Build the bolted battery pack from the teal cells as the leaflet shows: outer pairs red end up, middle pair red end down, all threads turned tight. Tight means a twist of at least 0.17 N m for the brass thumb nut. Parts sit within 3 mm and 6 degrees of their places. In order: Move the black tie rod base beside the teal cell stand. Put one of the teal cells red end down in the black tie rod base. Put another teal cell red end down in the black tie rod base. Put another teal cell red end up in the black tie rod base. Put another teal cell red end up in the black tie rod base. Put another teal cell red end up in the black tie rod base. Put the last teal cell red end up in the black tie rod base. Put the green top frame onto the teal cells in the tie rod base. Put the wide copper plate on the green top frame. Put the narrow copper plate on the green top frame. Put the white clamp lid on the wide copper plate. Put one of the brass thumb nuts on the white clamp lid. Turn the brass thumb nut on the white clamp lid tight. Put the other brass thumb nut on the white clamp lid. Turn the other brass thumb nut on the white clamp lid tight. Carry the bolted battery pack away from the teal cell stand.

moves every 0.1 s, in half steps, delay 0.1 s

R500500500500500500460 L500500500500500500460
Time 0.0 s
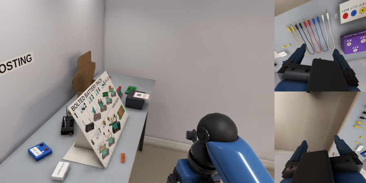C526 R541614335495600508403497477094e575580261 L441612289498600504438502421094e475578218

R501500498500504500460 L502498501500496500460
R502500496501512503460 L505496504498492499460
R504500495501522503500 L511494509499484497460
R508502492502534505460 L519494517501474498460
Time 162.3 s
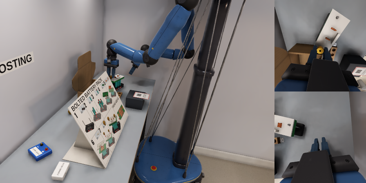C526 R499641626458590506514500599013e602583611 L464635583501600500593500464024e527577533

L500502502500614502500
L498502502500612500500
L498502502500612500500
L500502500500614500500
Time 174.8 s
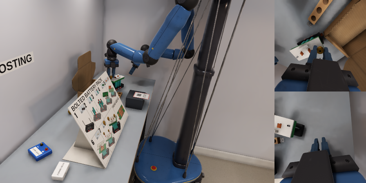C526 R499641626458590506514500599013e602583611 L464636583500600500403500474024e527577533

L500500502500612500500
L500500502500610500500
L500500502500612500500
L500500500500612500500
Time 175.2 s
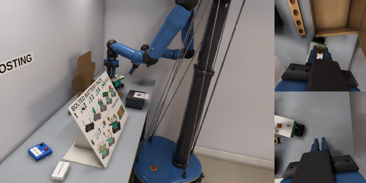C526 R499641626458590506514500599013e602583611 L464636583500600500416500554024e527577533

L500500500500612500500
L500500500500612500500
L500500500500612500500
L500500500500610500500
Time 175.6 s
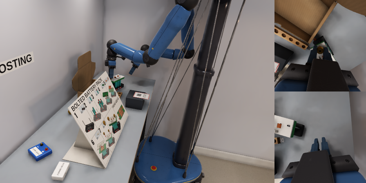C526 R499641626458590506514500599013e602583611 L464636583500600500485500599024e527577533

L500500502500610500500
L500500502500612500500
L500500500500612500500
L500500500500612500500
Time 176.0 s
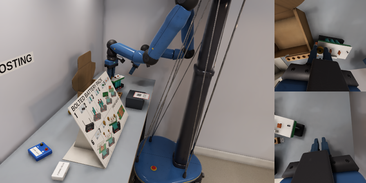C526 R499641626458590506514500599013e602583611 L464636583500600500564500577024e527577533

L500500500500612500500
L500500500500612500500
L500500500500610500500
L500500500500610500500
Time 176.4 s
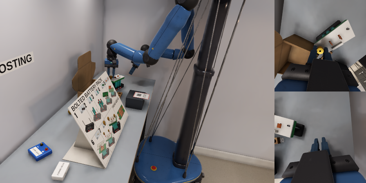C526 R499641626458590506514500599013e602583611 L464636583500600500600500503024e527577533

L500500502500612500500
L500500502500612500500
L500500500500612500500
L500502500500612500500
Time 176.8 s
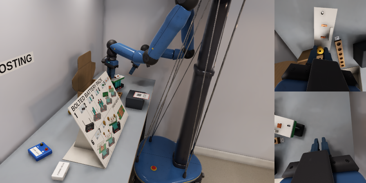C526 R499641626458590506514500599013e602583611 L464636583500600500569500427024e527577533

L500502500500612500500
L500502500500612500500
L500502500500604500500
L500502500500564500500
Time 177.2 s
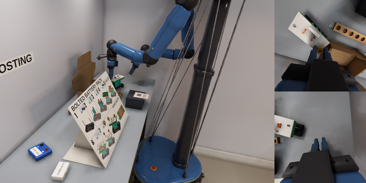C526 R499641626458590506514500599013e602583611 L464636583500600500491500400024e527577533

L500500500500522500500
hold
hold
L500500502500500500510
L500500502500500500507
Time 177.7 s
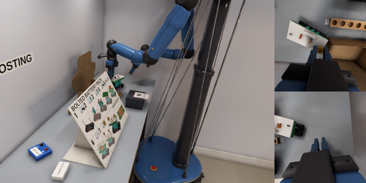C526 R499641626458590506514500599013e602583611 L464636583500600500473500404024e527577533

hold
hold
L500500500500474500500
L502500498500430500500
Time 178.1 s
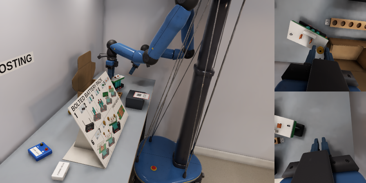C526 R498641626458590506514500599013e602583611 L464636583500600500475500403031e527577533

L502500498500400500500
L500500500500390500500
L500500500500388500500
L500498500500388500500
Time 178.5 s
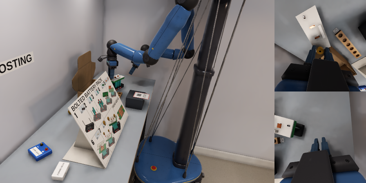C526 R499641626458590506514500599013e602583611 L464636583500600500547500412031e527577533

L500498500500388500500
L500500500500390500500
L500500500500390500500
L502500500500388500500
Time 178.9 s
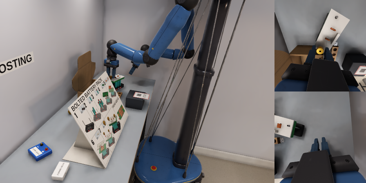C526 R499641626458590506514500599013e602583611 L464636583500600500597500477031e527577533

L500498500500388500500
L500498500500388500500
L500500500500388500500
L500500500500390498500
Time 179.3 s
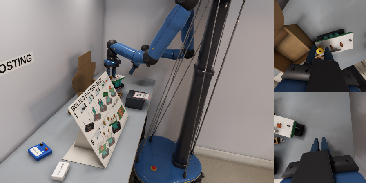C526 R499641626458590506514500599013e602583611 L464636583500600500582500558031e527577533

L500500500500390500500
L500498500500388500500
L502498500502388500500
L500500500500388500500
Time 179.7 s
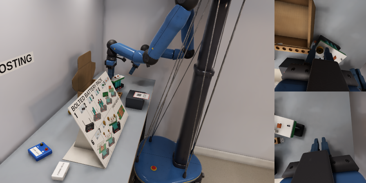C526 R498641626458590506514500599013e602583611 L464636583500600500511500599031e527577533

L500500500500388500500
L500498500500390500500
L500500500500390500500
L500500500500388500500
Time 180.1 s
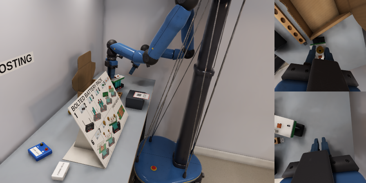C526 R499641626458590506514500599013e602583611 L464636583500600500433500574031e527577533

L500500500500388500500
L500498500500388500500
L500498500500388500500
L500500500500390500500
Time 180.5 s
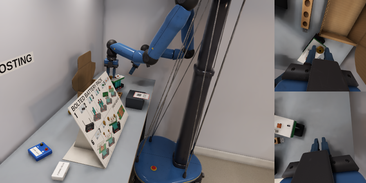C526 R499641626458590506514500599013e602583611 L464636583500600500400500499031e527577533

L500500500500414500500
L500500500500458500500
hold
hold
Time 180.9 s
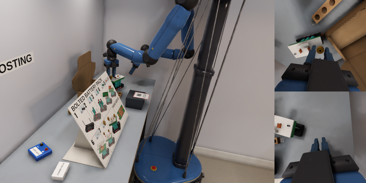C526 R499641626458590506514500599013e602583611 L464636583500600500413500451031e527577533

L502498500500500502490
hold
hold
hold
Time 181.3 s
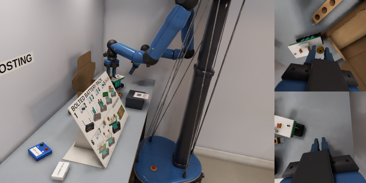C526 R499641626458590506514500599013e602583611 L464636583500600500413500451031e527577533

hold
hold
L500500500500508500500
L500500500500548498496
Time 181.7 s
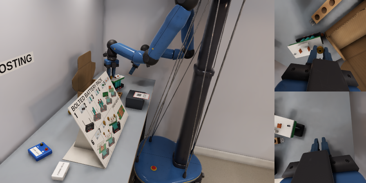C526 R498641626458590506514500599013e602583611 L464636583500600500413500451024e527577533

L500500500500590500500
L500500500500608500500
L500500500500610500500
L500500500500610500500
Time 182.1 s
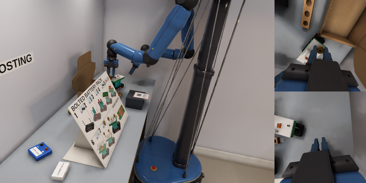C526 R499641626458590506514500599013e602583611 L464636583500600500401500515024e527577533

L500500500500612500500
L500500500500612500500
L500500500500612500500
L500500500500612500500
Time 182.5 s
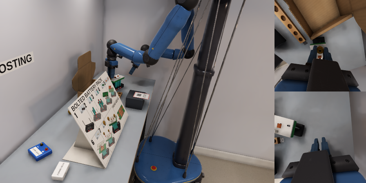C526 R499641626458590506514500599013e602583611 L464636583500600500446500584024e527577533

L500500500500612500500
L500500502500612500500
L500500502500612500500
L500500500500610500500
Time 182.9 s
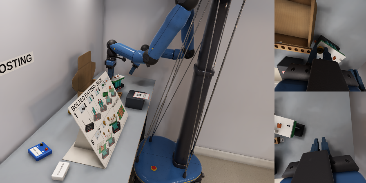C526 R499641626458590506514500599013e602583611 L464636583500600500527500596024e527577533

L500500500500610500500
L500500502500612500500
L500500502500612500500
L500500502500612500500
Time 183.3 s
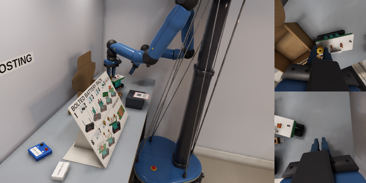C526 R499641626458590506514500599013e602583611 L464636583500600500590500544024e527577533

L500500502500612500500
L500500502500612500500
L500500502500612500500
L500500502502612500500
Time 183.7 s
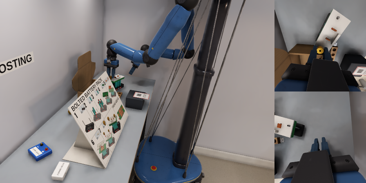C526 R498641626458590506514500599013e602583611 L464636583500600499592500461024e527577533

L500500502502612500500
L500500502500610500500
L500500502500610502500
L500500502500612500500
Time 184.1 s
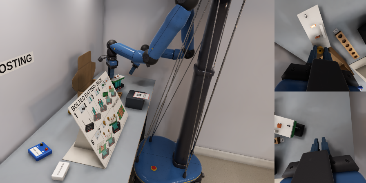C526 R499641626458590506514500599013e602583611 L464636583500600500533500406024e527577533

L502500502500604500500
L502500500502566500500
hold
hold
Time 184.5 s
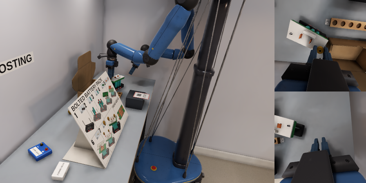C526 R498641626458590506514500599013e602583611 L464636583500600500473500404024e527577533

L502500502500500500500
hold
L502500502500500500510
L502500500500500500507
hold
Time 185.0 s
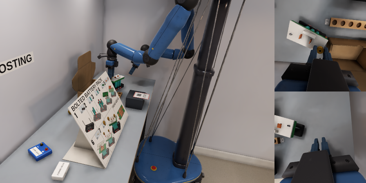C526 R498641626458590506514500599013e602583611 L464636583500600500473500404024e527577533

hold
L500500500500492500500
L500500500500452500500
L498500500500410500500
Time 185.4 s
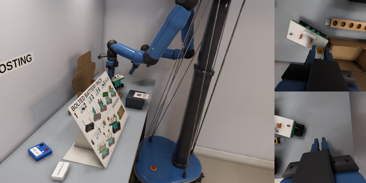C526 R499641626458590506514500599013e602583611 L464636583500600500480500402031e527577533

L500498500500392500500
L500498500500390500500
L500500500500390500500
L500500500500388500500
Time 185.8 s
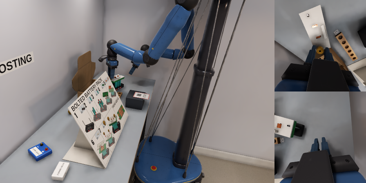C526 R498641626458590506514500599013e602583611 L464636583500600500556500417031e527577533

L500500500500388500500
L500500500500390500500
L500498500500388500500
L502498500500388500500
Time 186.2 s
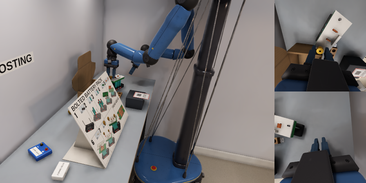C526 R498641626458590506514500599013e602583611 L464636583500600500599500487031e527577533

L500500500502390500500
L500500500502388500500
L500498500500388500500
L502500500500388500500
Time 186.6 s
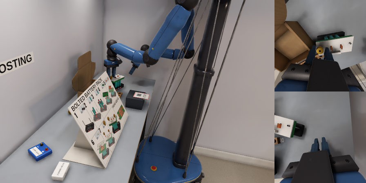C526 R499641626458590506514500599013e602583611 L464636583500600500575500566031e527577533

L500500500500388500500
L500500500500390500500
L500498500500390500500
L502498500500388500500
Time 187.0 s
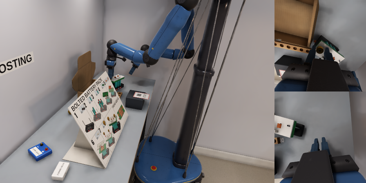C526 R499641626458590506514500599013e602583611 L464636583500600500501500600031e527577533

L500500500500388500500
L500500500502388500500
L500498500502388500500
L500500498500390500500
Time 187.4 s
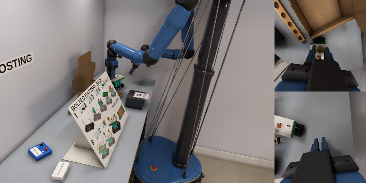C526 R499641626458590506514500599013e602583611 L464636583500600500425500566031e527577533

L500500500500390500500
L500498500500388500500
L500498500500388500500
L500500500500396500500
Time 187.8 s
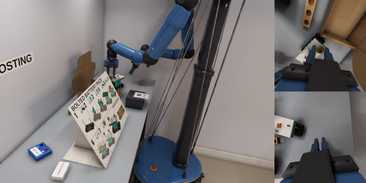C526 R499641626458590506514500599013e602583611 L464636583500600500401500488031e527577533

L500500500500436500500
L500500500500478500500
hold
hold
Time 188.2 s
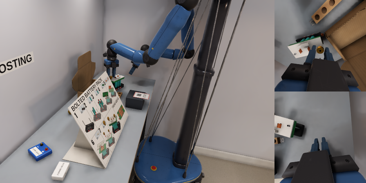C526 R499641626458590506514500599013e602583611 L464636583500600500413500451031e527577533

L502498500500500500490
hold
L500500500
hold
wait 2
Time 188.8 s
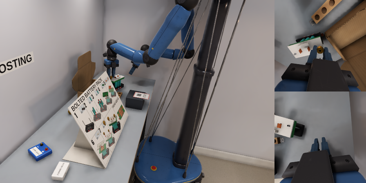C526 R498641626458590506514500599013e602583611 L464636583500600500413500451024e527577533

L502500500500508500496
L502500500500548500500
L500500500500590500500
L500500502500608500500
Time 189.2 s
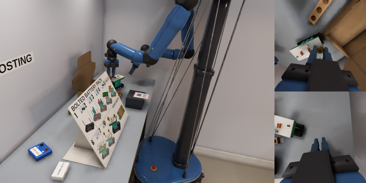C526 R498641626458590506514500599013e602583611 L464636583500600500403500474024e527577533

L502500502500610500500
L502500502500610500500
L502500502500612500500
L502500500500612500500
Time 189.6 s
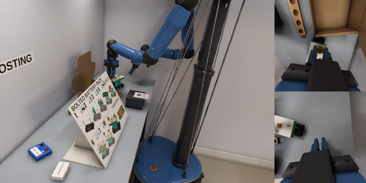C526 R498641626458590506514500599013e602583611 L464636583500600500416500554024e527577533

L502500500500612500500
L502500500500612500500
L502500502500612500500
L502500502500612498500
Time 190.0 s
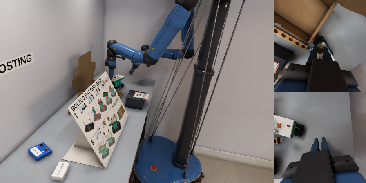C526 R498641626458590506514500599013e602583611 L464636583500600500485500599024e527577533

L502500500500612498500
L502500500500610500500
L502500500500610500500
L502500500500612500500
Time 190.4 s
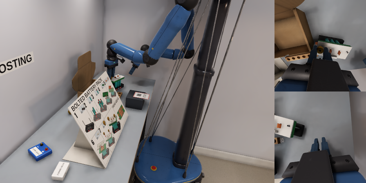C526 R498641626458590506514500599013e602583611 L464636583500600500564500577024e527577533

L502500500500612500500
L502500500500612500500
L500500500500612500500
L500500500500612500500
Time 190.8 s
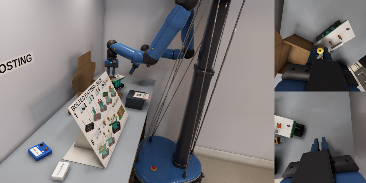C526 R498641626458590506514500599013e602583611 L464636583500600500600500503024e527577533

L502500500500612500500
L502500500500612500500
L500500500500612500500
L500500500500610500500
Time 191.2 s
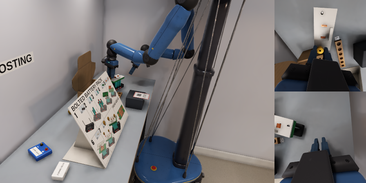C526 R498641626458590506514500599013e602583611 L464636583500600500568500427024e527577533

L502500500500610502500
L500500500500612502500
L500500500500604500500
L502500500500564500500
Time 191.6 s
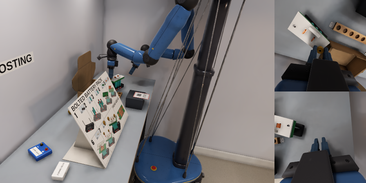C526 R499641626458590506514500599013e602583611 L464636583500600500492500400024e527577533

L500500500500522500500
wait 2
R500500500500500500527 L500500500500500500510
L500500500500500500509
hold
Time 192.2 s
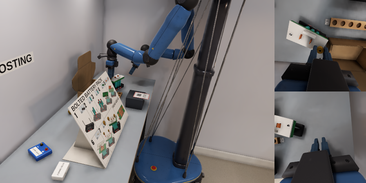C526 R499641626458590506514500599013e602583611 L464636583500600500473500404024e527577533

hold
hold
hold
R500498500
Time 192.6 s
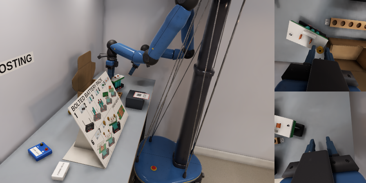C526 R498641626458590506514500599040e602583611 L464636583500600500473500404033e527577533

R498494500 L502494500
R494488499 L502486500
R489478498500500502500 L504478499500492500500
R485468497 L509474496502482502500
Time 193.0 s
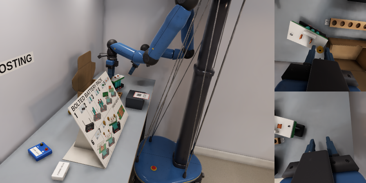C526 R498640626458590506514500599040e602583611 L464635583500600500473500404033e527577533

R481460496500498502500 L517476492505468503500
R479456496501498504500 L522478489507456505500
R479454496501498504500 L528484488507448505500
R479454496500498502500 L530490488509442504500
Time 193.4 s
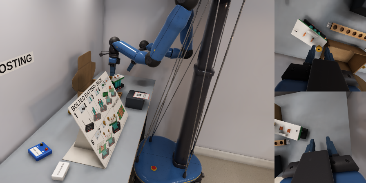C526 R494632625456589506513500599040e599584612 L467629581497600503496503400033e531580530

R477454497500498502500 L530492486511440504500
R477456497500498502500 L530490486511438504500
R477454497500498502500 L532490485511438502500
R477454497500498502500 L532492485512440500500
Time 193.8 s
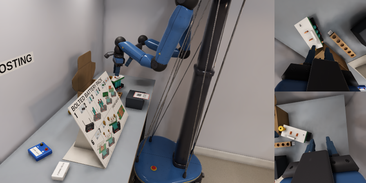C526 R489622624454589506511500599040e594585613 L474627578491599508540511409033e540583523

R477454497501498504500 L532492485514440499500
R477456497 L532492487516440499500
R477454497500498502500 L530490488516440499500
R479454496500498502500 L530490486516440499500
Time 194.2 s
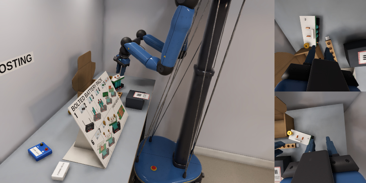C526 R484612623452588505510499599040e587586614 L481625575486598513576519438033e549585517

R479454496499498504500 L532492485518440496500
R477454497 L532492485520440496500
R477454497500498502500 L530490486519440494500
R477454497500498502500 L530490488519442494500
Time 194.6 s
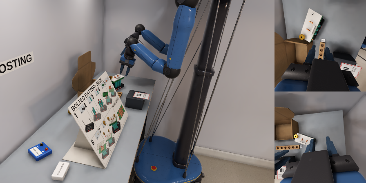C526 R479602623450587504509500600040e580586614 L488623572480596519595523481033e557586509

R477454497500498502500 L532490487521442494500
R479456496500498502500 L532490485523442491500
R479454496501498504500 L530490486525442491500
R479454496 L530492488523444491500
